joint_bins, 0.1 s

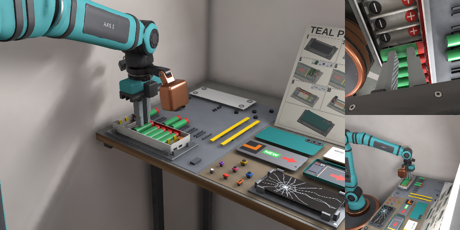R joints 18 0 111 0 69 107, 614 -180 854, 0 0 -100, 81 -58 0, 14. Camera -405 -367 1337, 90 10 -41, 10 -100 -2

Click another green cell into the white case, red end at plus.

128 128 129 128 127 128 33
